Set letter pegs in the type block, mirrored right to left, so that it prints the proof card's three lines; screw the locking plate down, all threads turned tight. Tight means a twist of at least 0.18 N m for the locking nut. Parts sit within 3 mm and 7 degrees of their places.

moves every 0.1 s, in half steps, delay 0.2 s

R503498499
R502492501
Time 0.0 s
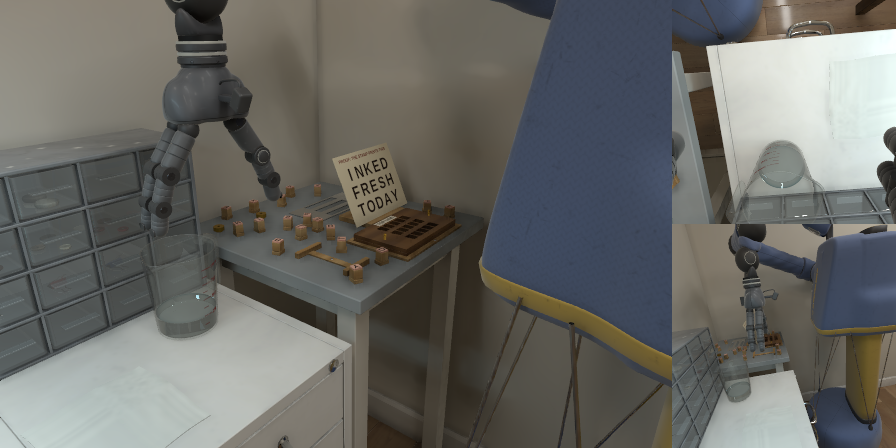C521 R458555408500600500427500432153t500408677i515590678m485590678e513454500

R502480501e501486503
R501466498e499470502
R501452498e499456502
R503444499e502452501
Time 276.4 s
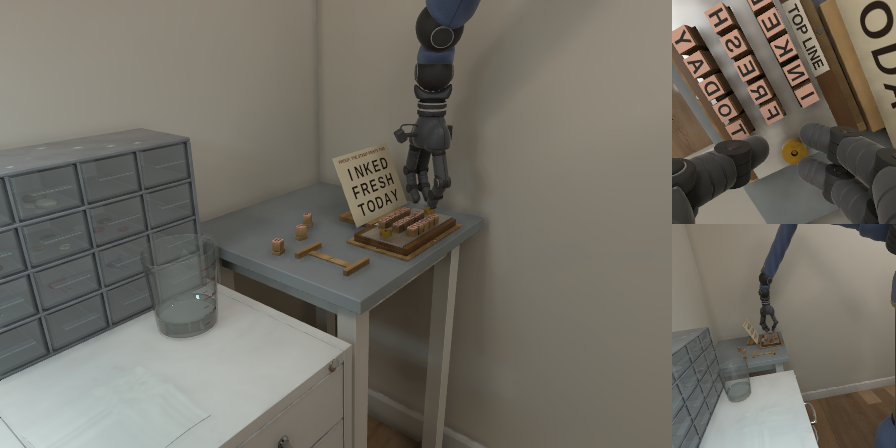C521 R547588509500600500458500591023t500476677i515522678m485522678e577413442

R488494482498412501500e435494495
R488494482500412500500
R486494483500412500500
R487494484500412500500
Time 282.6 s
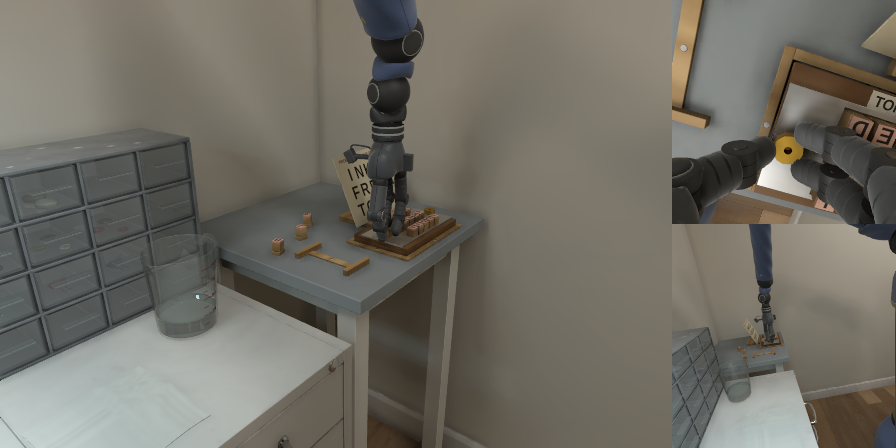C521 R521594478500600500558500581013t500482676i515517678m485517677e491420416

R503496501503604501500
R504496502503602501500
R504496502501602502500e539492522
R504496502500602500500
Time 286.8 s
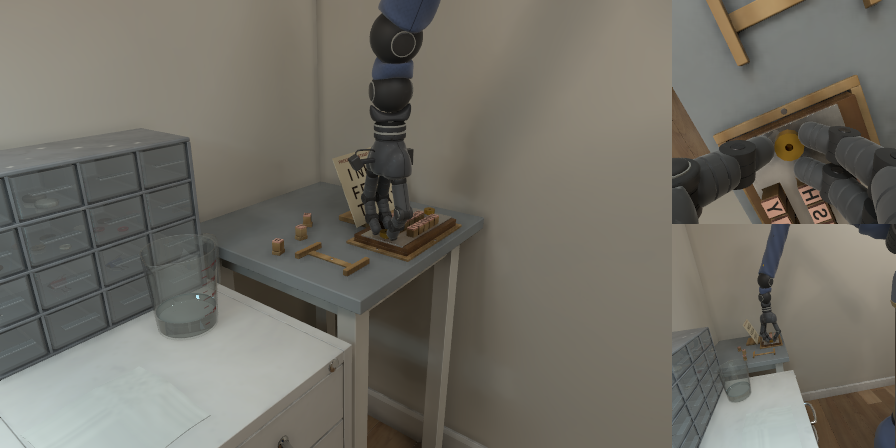C521 R522593478500600500456500590018t500480676i515521678m485520678e560408438

R500492500500398500500t500498500m500501500
R500496500499396498500i500501500e438502490
R500498500499396498500
R501496502498396501500
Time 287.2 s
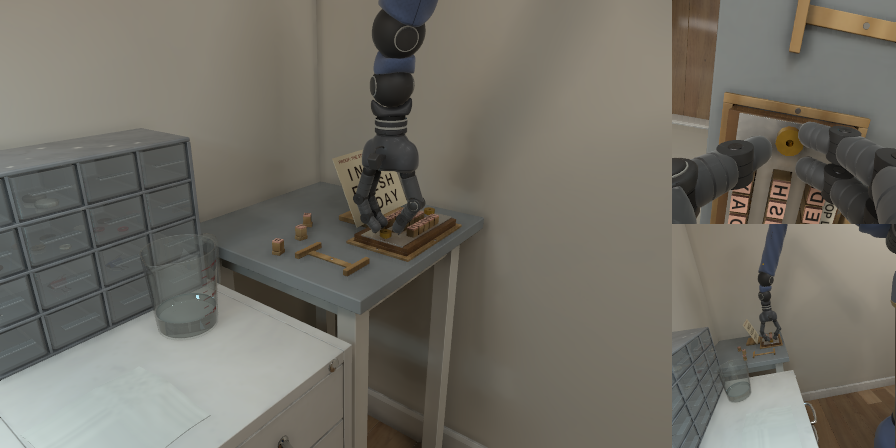C521 R523591478500600500410500544020t500478676i515521678m485521678e552404435

R501496502498396501500e444510491
R503496501500396500500
R500498500500396500500
R498498501500398500500
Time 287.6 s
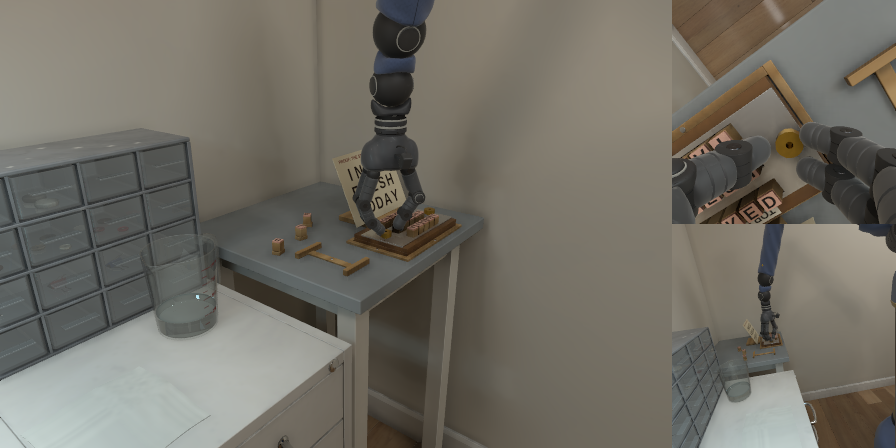C521 R523591479500600500405500468022t500478676i515522678m485521678e540403432

R498498501500398500500
R500496500499396498500e443518490
R500496500499396498500
R500496500498396501500
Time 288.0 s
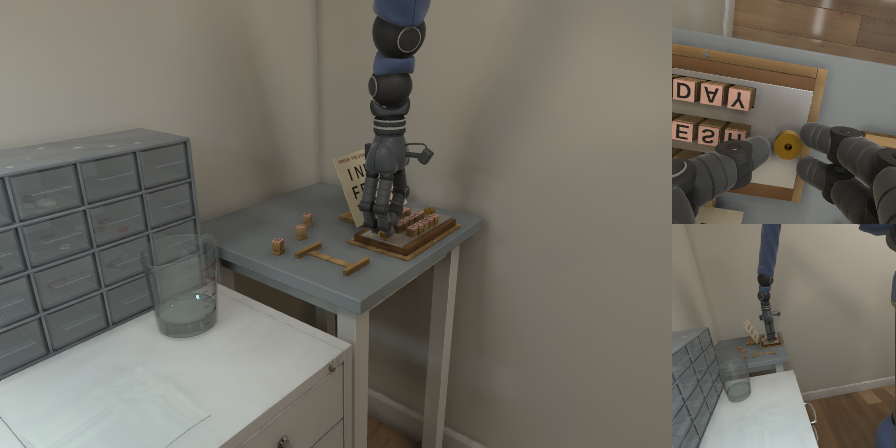C521 R522591479500600500454500411022t500478676i515522678m485521678e530404429

R499498498498398501500e452524493
R499498498500398500500
R498498497500396500500
R501496497498396501500
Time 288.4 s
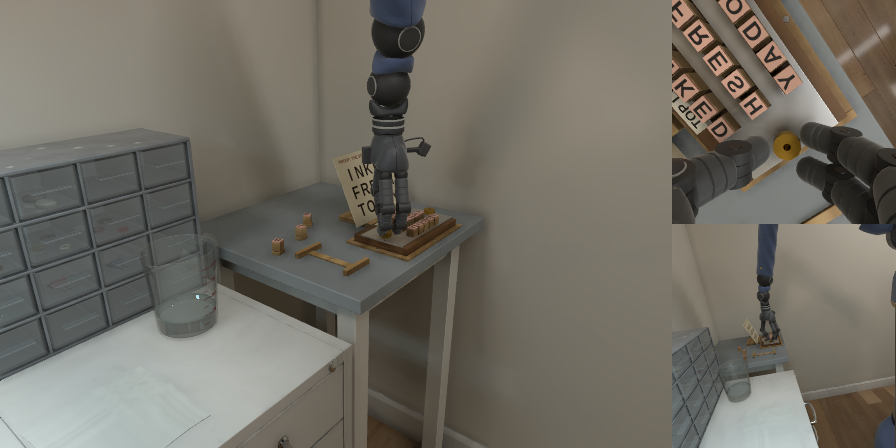C521 R522591479500600500538500407022t500478676i515522678m485521678e516406424

R502496496498398501500e451528491
R501496497500398500500
R499498496500396500500
R502498496497396499500
